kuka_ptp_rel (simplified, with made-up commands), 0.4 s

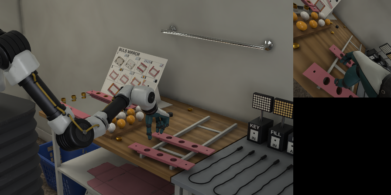R joints 13 28 93 27 -69 1, 512 -390 91, 0 0 -100, 100 0 0, 57, tips 15 11 125, 24 82 125, 6 83 126, -10 40 66, -21 39 60. Torso joints 399. Base. Camera -755 -1178 779, 79 51 -34, 54 -84 -1

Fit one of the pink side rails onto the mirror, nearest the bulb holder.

PTP_REL {A1 0.01, A2 -0.04, A3 -0.09, A4 -0.01, A5 0.07, A6 -0.04}
GRIP(56.9)
SET_base({forward 0.0, left 0.4, turn_left -6.01})
